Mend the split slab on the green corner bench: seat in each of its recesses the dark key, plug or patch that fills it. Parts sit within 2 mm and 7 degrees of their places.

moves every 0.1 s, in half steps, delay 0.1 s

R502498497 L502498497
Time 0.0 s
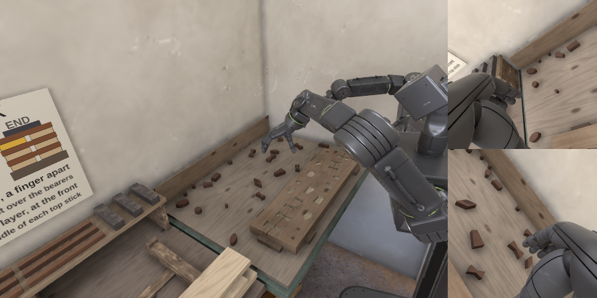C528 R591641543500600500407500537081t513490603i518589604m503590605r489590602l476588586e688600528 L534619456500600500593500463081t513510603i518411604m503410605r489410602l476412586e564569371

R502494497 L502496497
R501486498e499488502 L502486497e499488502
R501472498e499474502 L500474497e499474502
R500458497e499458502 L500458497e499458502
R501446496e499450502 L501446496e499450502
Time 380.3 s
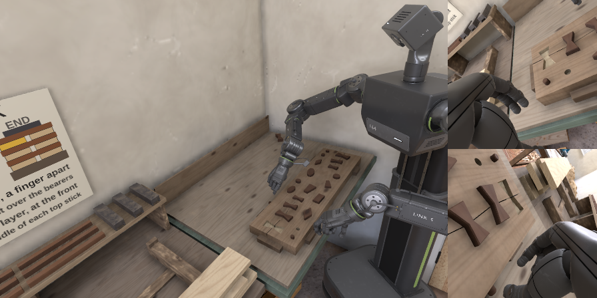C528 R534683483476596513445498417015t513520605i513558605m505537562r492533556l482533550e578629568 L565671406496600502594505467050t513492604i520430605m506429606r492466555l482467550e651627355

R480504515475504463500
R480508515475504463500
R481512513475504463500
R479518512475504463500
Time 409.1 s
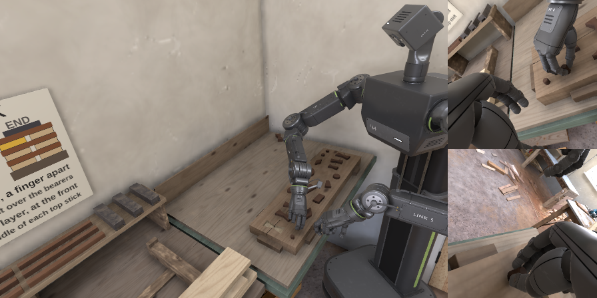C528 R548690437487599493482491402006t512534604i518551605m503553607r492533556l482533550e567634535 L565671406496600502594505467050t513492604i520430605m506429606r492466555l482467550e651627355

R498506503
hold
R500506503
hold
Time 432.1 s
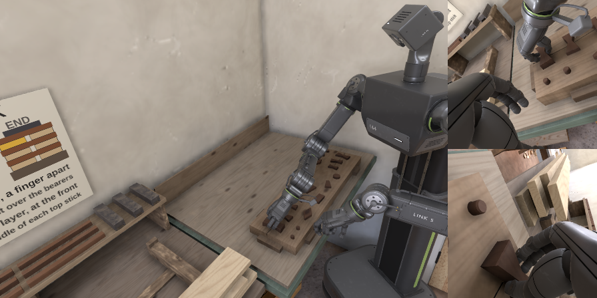C528 R524691441464590525438497422016t513524605i521552606m505553605r491536547l482535543e585655517 L565671406496600502594505467050t513492604i520430605m506429606r492466555l482467550e651627355

R498464499498500499500t500490499i499512499m500511500r500498503l500498502
R493468495491500491500t500486499i499515499m500515500r500498506l501498505
R486480492483500483500t500488499i500512499m500512500r500499503l500499503
R484492491476498475500t500492500r500500502l500500502
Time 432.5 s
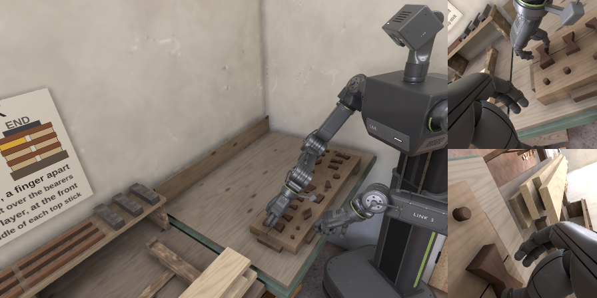C528 R524685440467591523438497422040t512513604i520566605m505566605r492534551l482533546e583654517 L565671406496600502594505467050t513492604i520430605m506429606r492466555l482467550e651627355

R483496490473498473500i500503500r500500502l500500501
R483498490473498473500
R481498489473498473500l500500501
R481498489473498473500r500500502l500500501
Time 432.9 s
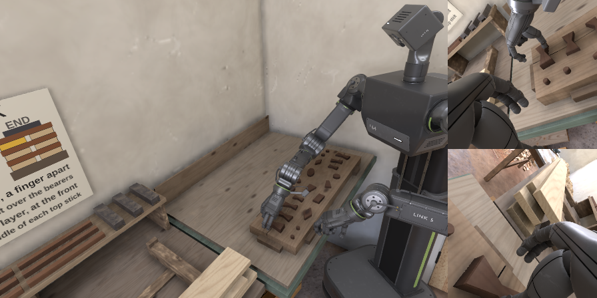C528 R521685438481598508438495422051t512507604i520571605m505571605r492534553l482533548e582652517 L565671406496600502594505467050t513492604i520430605m506429606r492466555l482467550e651627355

R483498490474498474500l500500501
R489498495481500482500l501500501
Rl501500501
Rr500499501
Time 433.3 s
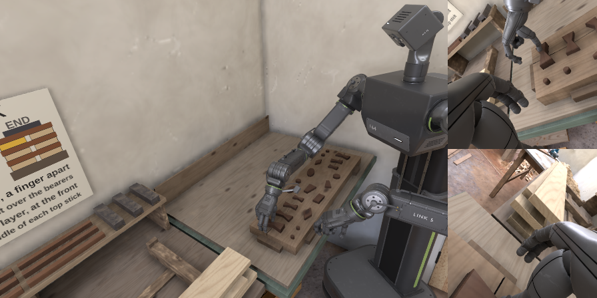C528 R519685435495600495438493422051t512507604i520571605m505571605r492534555l482533549e580650516 L565671406496600502594505467050t513492604i520430605m506429606r492466555l482467550e651627355

Rl500500501
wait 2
R500504503
R500512503
R500522503503498500500
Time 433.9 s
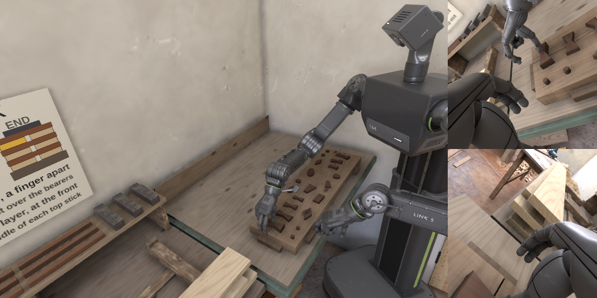C528 R519685435495600494437493422051t512507604i520571605m505571605r492533556l482533550e580650516 L565671406496600502594505467050t513492604i520430605m506429606r492466555l482467550e651627355

R500528503
R499534504t500501500
R499540504500500500500
R499536504
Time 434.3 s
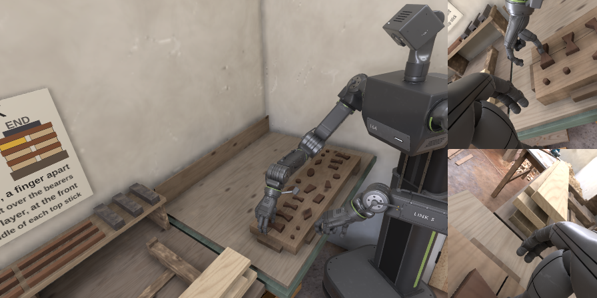C528 R519688435496600496438494422053t512505604i520571605m505571605r492533556l482533550e580650515 L565671406495600502594505467050t513492604i520430605m506429606r492466555l482467550e651627355

Rt501505501
Rt501506501
hold
Rt501507501
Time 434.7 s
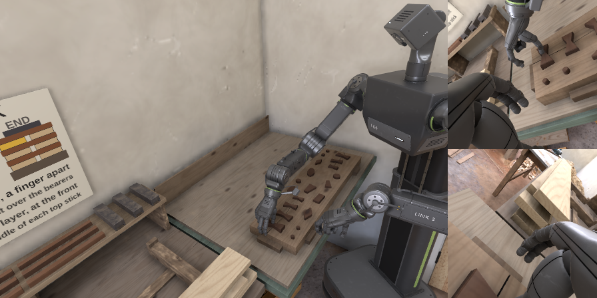C528 R519689435497600497438495422053t512505604i520571605m505571605r492533556l482533550e579649513 L565671406495600502594505467050t513492604i520430605m506429606r492466555l482467550e650627355

Rt501507501
Rt501508501
hold
R496530502t501508501
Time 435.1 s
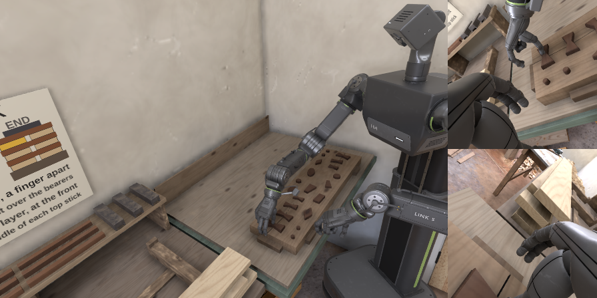C528 R519689435497600497438496422052t513506604i520571605m505571605r492533556l482533550e579649513 L565671406495600502594505467050t513492604i520430605m506429606r492466555l482467550e650627355

R492530497t501508501
R491530496
R492530497t500510501
R496530502
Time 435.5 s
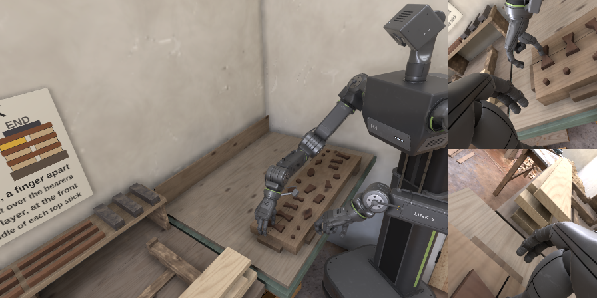C528 R518689435497600497438496422054t513504604i520571605m505571605r492533556l482533550e579649512 L565670406495600502594505467050t513492604i520430605m506429606r492466555l482467550e650627355

R505532511t499514501
R508532516
R510532520t499515500
Rt500513499
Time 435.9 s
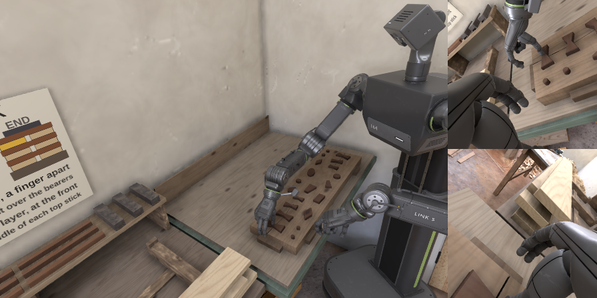C528 R518689435497600497438496422052t513506605i520571605m505571605r492533556l482533550e579649513 L565671406495600502594505467050t513492604i520430605m506429606r492466555l482467550e650627355

R500534507
hold
R496532499t499506500
Rt499506501
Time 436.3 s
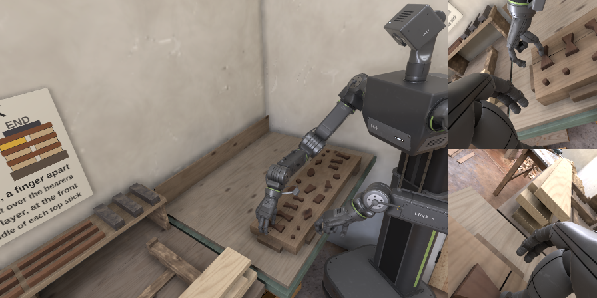C528 R519689436497600497438496422046t513512604i520571605m505571605r492533556l482533550e580650514 L565670406495600502594505467050t513492604i520430605m506429606r492466555l482467550e650627355

Rt499505501
R496532502
Rt499505501
hold
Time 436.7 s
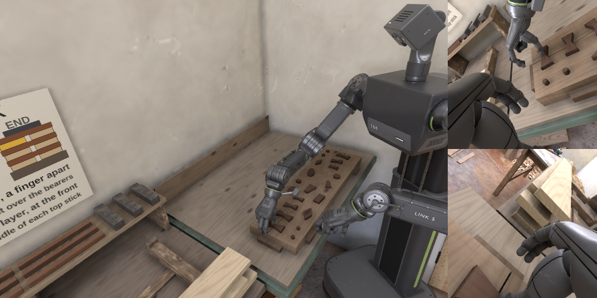C528 R519689436497600497438495422048t513510604i520571605m505571605r492533556l482533550e580650514 L565670406495600502594505467050t513492604i520430605m506429606r492466555l482467550e650627355

Rt499505500
Rt499505500
Rt499504500
hold
hold
hold
Rt499504501
Rt499503501
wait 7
Rt499503500
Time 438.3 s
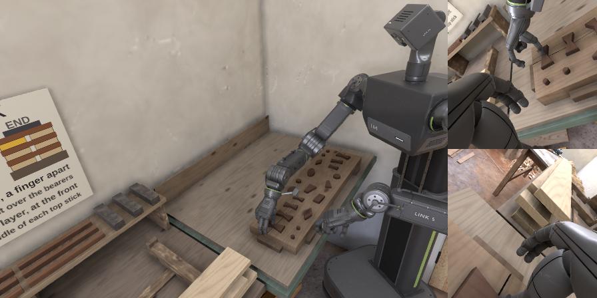C528 R519689435497600497438496422050t512508604i520571605m505571605r492533556l482533550e579650514 L565670406495600502594505467050t513492604i520430605m506429606r492466555l482467550e650627355

hold
hold
Rt499503501
hold
hold
hold
hold
Rt500504501
hold
hold
hold
hold
hold
Rt501505500
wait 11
R498508506e501506516
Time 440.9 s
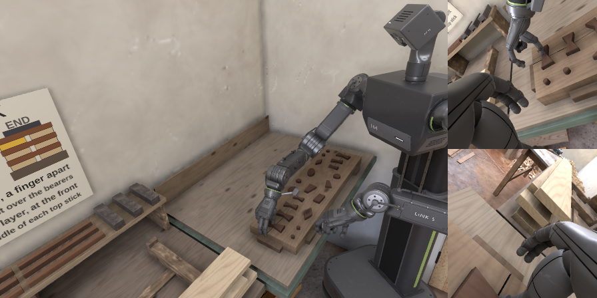C528 R519689436497600497438496422050t513508604i520571605m505571605r492533556l482533550e580650514 L565670406495600502594505467050t513492604i520430605m506429606r492466555l482467550e650627355

R498478506e496500519
R497434510495502504500t500504501e487490525
R497392518t500501500e468470534
R498372540499504502500t500497500e461462548
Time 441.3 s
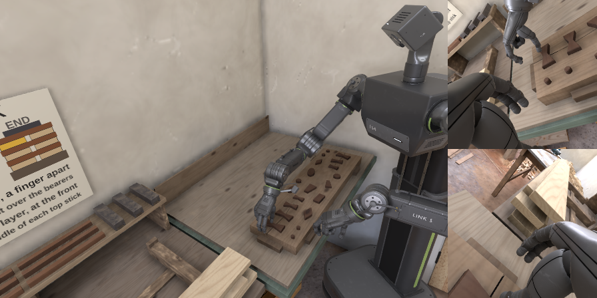C528 R518684436497600496437495422046t513512605i520571605m505571605r492533556l482533550e578649516 L564671405496600502594505467050t513492604i520430605m506429606r492466555l482467550e650627355

R495380565500506500500e463464559
R486406596501508498500t499497500e469464578
R477434619501508498500e472454605
R475462635502508497500e480452621
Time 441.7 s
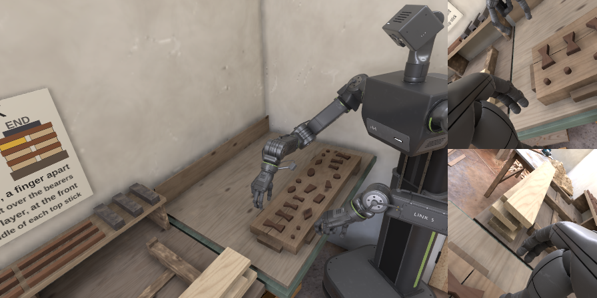C528 R516665447496600496435494424049t513509605i520571605m505571605r492533556l482533550e573644526 L565671406496600502594505467050t513492604i520430605m506429606r492466555l482467550e651627355

R475482642502508497500e495462617
R475492645503508495500
R475498645503508495500
R474498643502510497500
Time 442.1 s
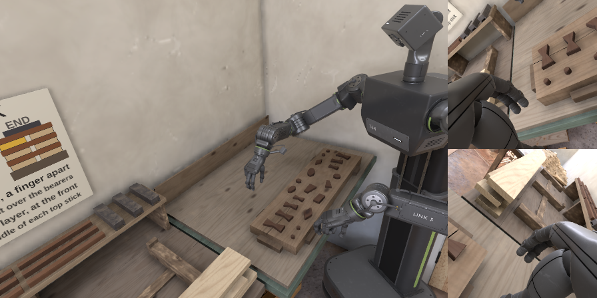C528 R512662471497600497431496427049t512509605i520571605m505571605r492533556l482533550e571637545 L565671406496600502594505467050t513492604i520430605m506429606r492466555l482467550e651627355

R473500641502510497500
R474500639504510498500
R476500633504508498500
R481500616504506498500
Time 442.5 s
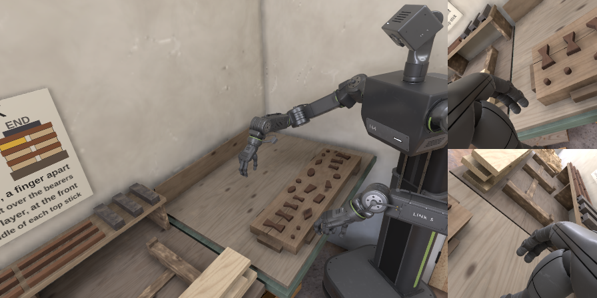C528 R508662492499600498428498431049t512509605i520571605m505571605r492533556l482533550e576634561 L565671406496600502594505467050t513492604i520430605m506429606r492466555l482467550e651627355

R485500590501506498500
R492498556
hold
hold
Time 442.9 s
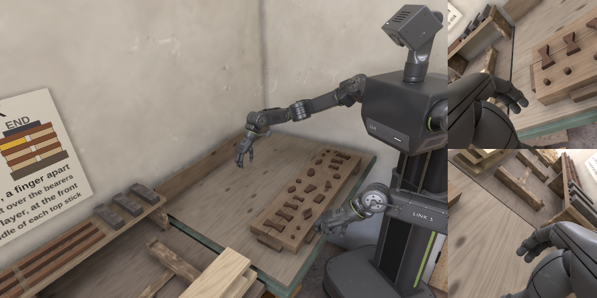C528 R505662509500600499425499434049t512509605i520571605m505571605r492533556l482533550e580630569 L565671406496600502594505467050t513492604i520430605m506429606r492466555l482467550e651627355

hold
hold
R502500501
hold
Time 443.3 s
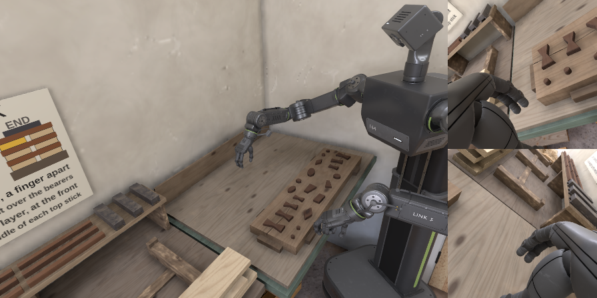C528 R505661509500600499425499434049t512509605i520571605m505571605r492533556l482533550e581630570 L565671406496600502594505467050t513492604i520430605m506429606r492466555l482467550e651627355

hold
hold
hold
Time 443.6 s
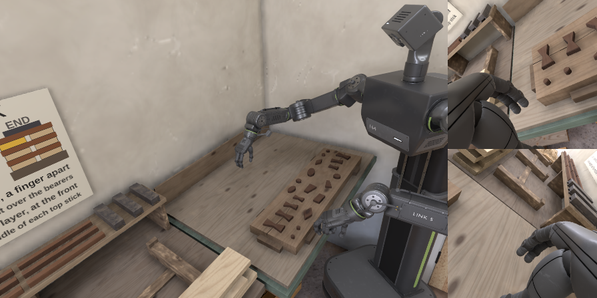C528 R505662510500600499425499434049t512509605i520571605m505571605r492533556l482533550e581630570 L565671406496600502594505467050t513492604i520430605m506429606r492466555l482467550e651627355

hold
R503498500
done
